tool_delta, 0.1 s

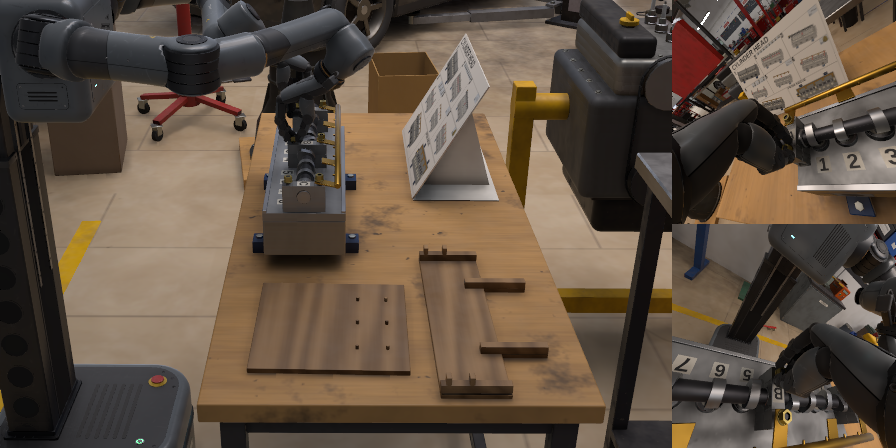R -84 680 1763, -6 100 2, -92 -7 38, 5, tips 16 37 123, 25 60 124, 6 57 124, -13 40 64. L -88 679 1972, 6 100 3, -92 7 -38, 6, tips 17 -36 123, 25 -60 124, 6 -57 123, -13 -40 63. Base. Camera 865, 0 45 89, 100 0 0

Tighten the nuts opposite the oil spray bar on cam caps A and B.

R501502499500497548495t502509497i499494498m500497498r500500498 L499500500500504546494t501484494i499509497m500506497r500500498 B500500500
